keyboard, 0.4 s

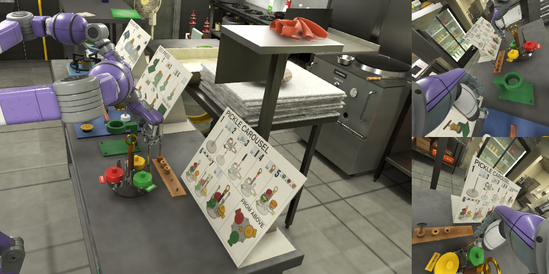R -118 574 963, -2 100 -5, 97 0 -26, 0, tips 15 37 124, 24 52 126, 7 53 125, -10 40 61. L -285 546 1290, 1 100 0, -92 1 40, 33, tips 15 -23 124, 24 -70 125, 6 -70 125, -10 -40 66. Base. Camera 748, 5 49 87, 99 -11 0

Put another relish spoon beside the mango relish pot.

R> f8 x1
